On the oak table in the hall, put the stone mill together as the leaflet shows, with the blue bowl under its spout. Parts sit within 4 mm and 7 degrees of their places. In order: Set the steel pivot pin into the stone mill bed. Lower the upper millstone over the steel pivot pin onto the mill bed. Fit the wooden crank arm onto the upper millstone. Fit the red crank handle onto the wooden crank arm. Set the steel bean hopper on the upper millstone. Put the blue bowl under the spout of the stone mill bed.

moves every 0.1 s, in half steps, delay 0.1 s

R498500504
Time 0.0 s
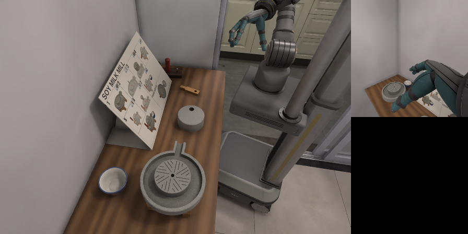C549 R552589395493565424405472485081t513490603i518589604m503590605e616593504

B498503500
B494513501
R499502502 B487527503
B481541505
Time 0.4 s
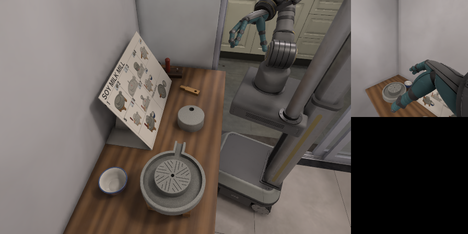C549 R552589393493565424405472485081t513490603i518589604m503590605e616593501

B475551506
B473556506
B474555506
B476551505
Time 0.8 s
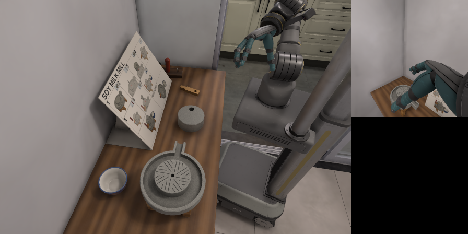C549 R552589369494565424405472484081t513490603i518589604m503590605e614592479

B480542504
B486530503
B493515502
hold
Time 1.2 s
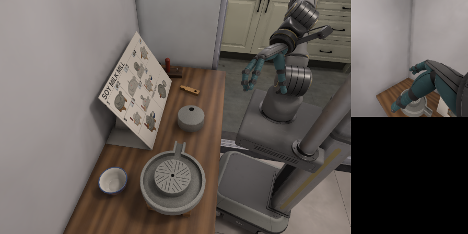C549 R552590349495565424406472483081t513490603i518589604m503590605e613592460

hold
hold
hold
hold
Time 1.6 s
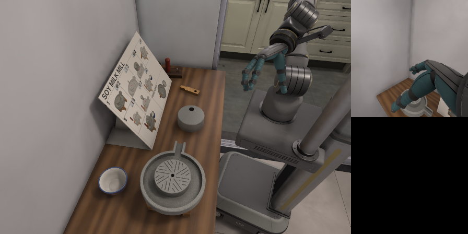C549 R552589350495565424406472483081t513490603i518589604m503590605e613591458

hold
R481512511506508501500t500501500i500499500m500499500
R460526520515516501500t500506501i500494501m500493500
R437544531522526500500t500511501i500488501m500488500
R423554541530532499500t500515501i500486501m500488500
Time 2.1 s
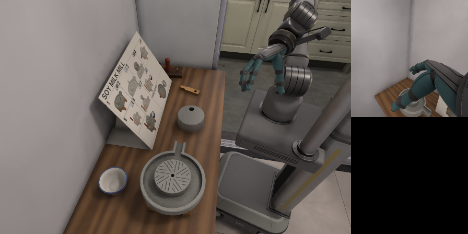C549 R550591351493567426405472485081t513491604i518587605m503588605e614591458

R415560551533536497500t500513500i500488500m500488500e520464456
R414560557534538495500t500512500i500489500m500488500
R417560565533538492500t500512500i500489500m500488500
R420558569532540490500t500513500i500488500m500488500
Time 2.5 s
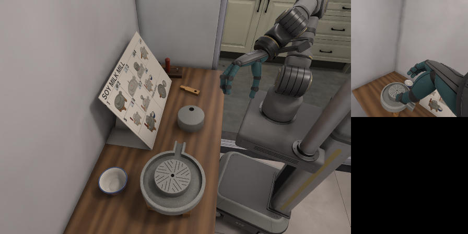C549 R538600358482578440403475497052t513507605i518571606m503573605e617585451

R424558574533540488500t500508500i500492500m500491500
R429556578531540487500t501509498i500494499m500497499e495460444
R434552581531540484500t500499500i500497500m500498500e487464446
R437550584529540483500t500503500i500497500m500496500e482466448
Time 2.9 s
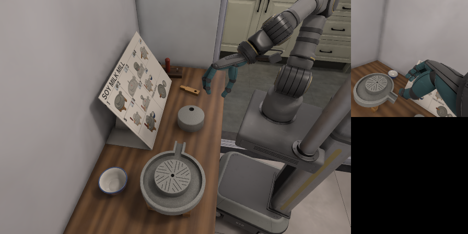C549 R525610371476589461403481515027t513520604i518559605m503561605e618578441

R441548589528540481500t501511498i500491498m500495499
R445546591526540480500t500501500i500499500m500499500
R450544593523540476500t500505499i500496499m500498499
R454542595522542475500t499496501i500504501m500500501
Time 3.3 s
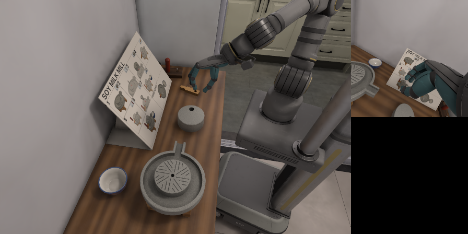C549 R517617382479595477406486531017t514526603i518553604m504557605e616574434

R458540595520542474500
R461538599520542474500
R464538601517542475500
R468536603515542476500
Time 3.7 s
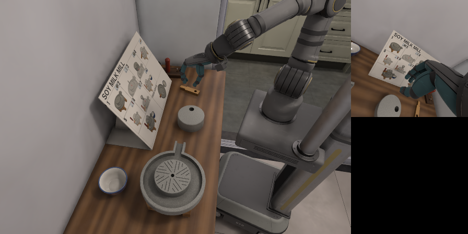C549 R510624397489599491413494550022t513522604i518557605m503557605e610570425

R470536611510544480500
R473538619506548488500
R476538625503550495500
R479538629501552498500
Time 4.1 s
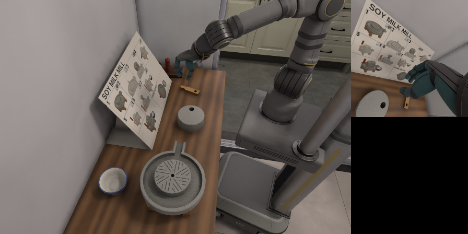C549 R506629414499600499427500568023t513522604i518557605m504557605e603568416

R484538633502552501500
R486538632502552501500
R490536634502552501500
R493536633500552500500e419520452
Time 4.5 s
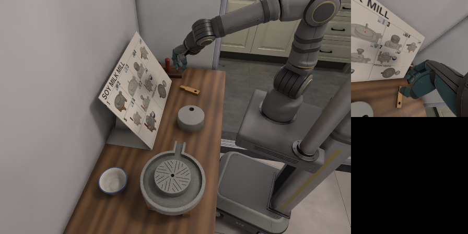C549 R503636436500600500451500587023t513522604i518557605m503557605e592569408

R494538634500552500500
R497538633502552501500
R499538634502552501500
R500542632502552501500
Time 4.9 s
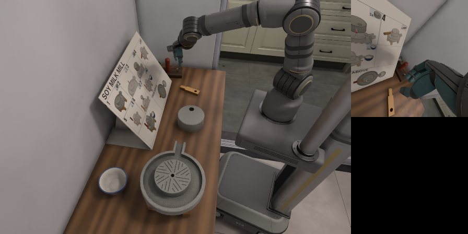C549 R502641454500600499474501596023t513522604i518557605m504557605e582572403

R501546631500552500500
R500552628500550500500
R501560622500546500500
R500564614502538501500
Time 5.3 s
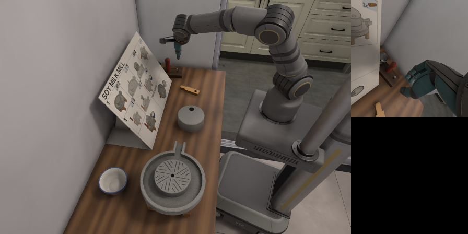C549 R502648473500600500501500600023t513522604i518557605m504557605e566580404

R498564596502526501500
R496558574
R497540546
hold
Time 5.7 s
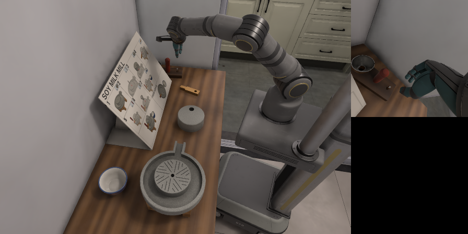C549 R502657489500600500518500598023t513522604i518557605m504557605e555590411

R500508509
hold
hold
hold
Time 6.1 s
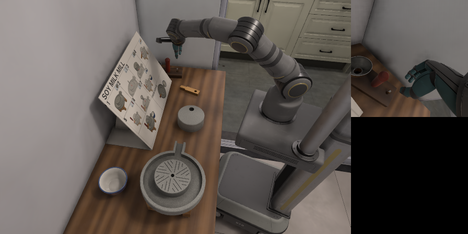C549 R501660492500600500519500598023t513522604i518557605m503557605e553592413

Rt500499501i500502501
Rt500492502i501509502m500505501
Rt500481502i501518502m501516502
Rt500473499i502526499m501526501
Rt500475497i502523497m502527499
hold
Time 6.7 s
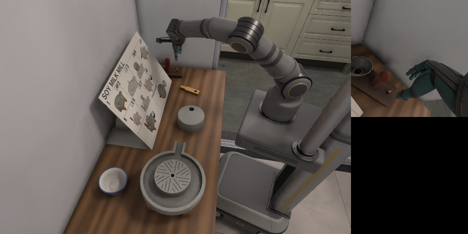C549 R501660492500600501519500598064t513501606i519579607m504576608e553592413

Rm501509498
hold
hold
R501522498498502499500t500509501i500493501m500495500
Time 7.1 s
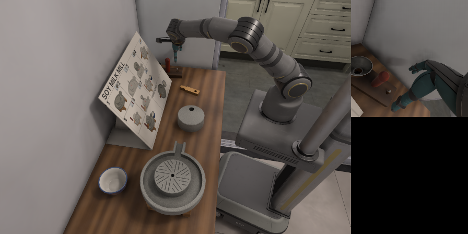C549 R501660492500600501519500598081t513490603i520589605m505589605e553592413

R501548494t500515501i500489501m500489500
R501572494t500514501i500487501m500488500
R500582496t500511500i500489500m500488500
R501580498t500511500i500490500m500488500
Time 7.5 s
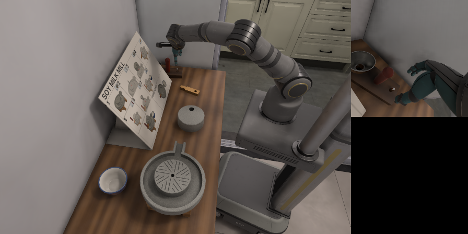C549 R501669491500600500519500598059t513505605i520575606m505577605e551595413

R500574500t500512500i500490500m500488500
R502562501t500512500i500490500m500488500
R502550501t500510500i500489500m500488500
R502532501t500504499i500497499m500497499
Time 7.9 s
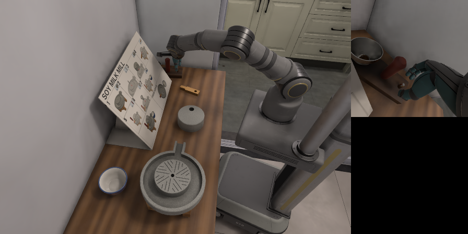C549 R501679491500600500520500598032t513518605i520563606m505563605e548599413

R502518501t501517496i499491498m500491498
Rt500502500i500497500m500497500
Rt501510498i499493499m500494499
Rt500494502i500501501m500500501
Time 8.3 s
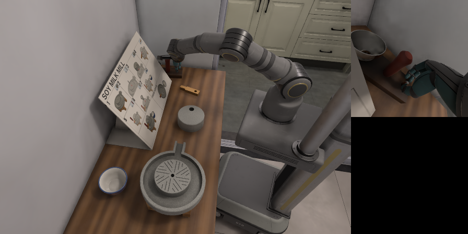C549 R502682491500600500520500598018t513526603i520557605m505557605e547600413

Ri500501500
hold
hold
R499498502t500499500
hold
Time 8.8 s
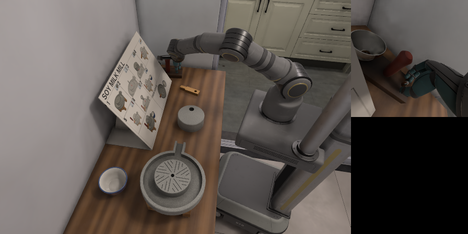C549 R501682491500600500520500598023t513521605i520557605m505557605e547600413

hold
R501498503
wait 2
Rt500506500i500496500m500495500
hold
Rt500506500i500496500m500495500
Rt500506500i500496500m500495500
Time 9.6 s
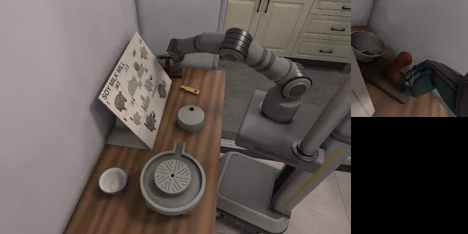C549 R501681491500600500520500598017t513525605i520555605m505554605e547600413

Rt500506500i500496500m500495500
Rt500506500i500496500m500495500
Rt500501499i500495500m500495500
Ri500495500m500499500
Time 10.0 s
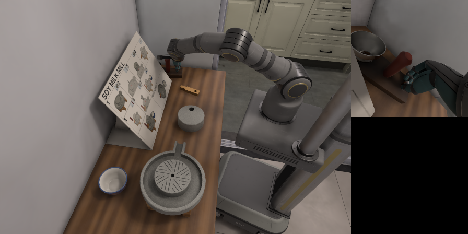C549 R501681491500600500520500598006t513530605i520550605m505548606e547600413

Ri500495500
Ri500495500
Rt500503499i500499499m500498499
Rt500506499i499499499m500496499
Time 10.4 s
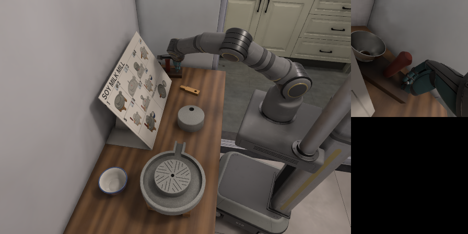C549 R501681491500600500520500598005t513529604i520545606m505547606e547600413

R500488500
R500468500
R500450487500494500500
R500442464500484500500
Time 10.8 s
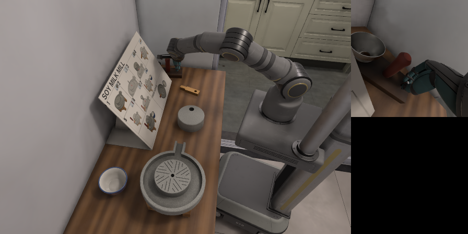C549 R501680491500600500520500598003t513530605i520546605m506546606e548600413

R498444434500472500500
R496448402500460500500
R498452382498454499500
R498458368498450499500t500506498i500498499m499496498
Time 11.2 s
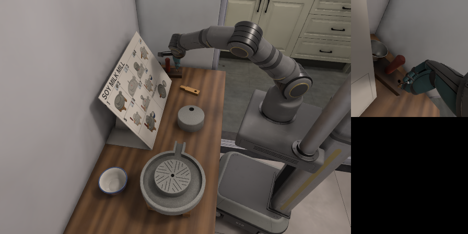C549 R501671483500600500508500600003t513530605i520546605m506546606e553592408

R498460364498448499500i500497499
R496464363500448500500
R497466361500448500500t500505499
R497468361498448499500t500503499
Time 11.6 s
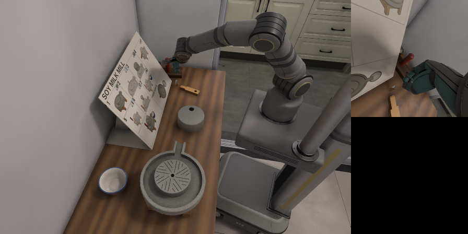C549 R500664460500600500478500598000t513535603i520544605m505543604e569579397

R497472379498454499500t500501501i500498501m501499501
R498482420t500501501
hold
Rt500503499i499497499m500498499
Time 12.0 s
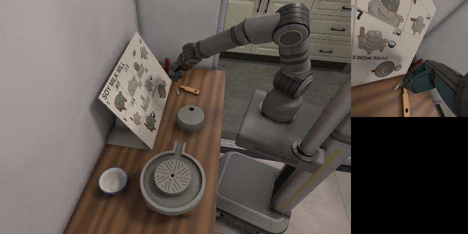C549 R500660443500600500457500590000t513535604i520544606m506543605e578575396

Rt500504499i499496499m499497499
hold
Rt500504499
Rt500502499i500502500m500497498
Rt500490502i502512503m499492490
